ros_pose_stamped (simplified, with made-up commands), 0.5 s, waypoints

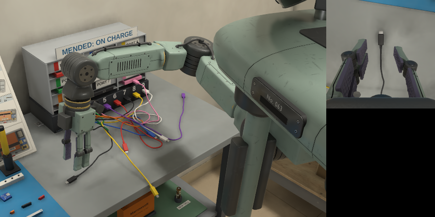R 471 418 71, -9 15 -98, 86 51 0, 46. Base. Camera -392 490 737, 80 -29 -52, -33 -94 2
pose: {position: {x: 0.4709, y: 0.4181, z: 0.0709}, orientation: {x: -0.495, y: -0.865, z: -0.043, w: 0.078}}
gripper: {position: 0.0460}
base: {forward: 0.0000, left: 0.0000, turn_left: 0.000}

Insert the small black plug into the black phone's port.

pose: {position: {x: 0.4716, y: 0.4191, z: 0.0201}, orientation: {x: -0.495, y: -0.864, z: -0.043, w: 0.078}}
gripper: {position: 0.0200}
base: {forward: 0.0001, left: 0.0001, turn_left: 0.000}
